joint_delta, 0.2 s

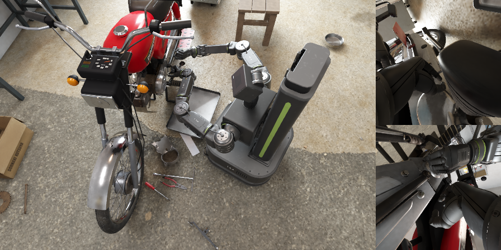R joints 79 49 -97 65 -145 -48 138, 704 -229 376, 93 28 22, -30 95 7, 14, tips 14 21 90, 14 58 92, 6 37 62, -9 34 55, -18 33 50. L joints 78 -6 -90 63 14 -61 -6, 674 -113 284, 80 48 -36, -43 88 21, 3, tips 13 -28 104, 13 -51 105, 6 -36 62, -8 -34 55, -18 -33 50. Torso joints 16. Base. Camera -116 663 1551, 32 -36 -88, -83 -56 -7

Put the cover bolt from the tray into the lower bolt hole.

Rt501499500i500500500m500500500r500500500l500500500 L512546510610507434504497t500496500i501504500m500500500r500500500l500500500 B500500500
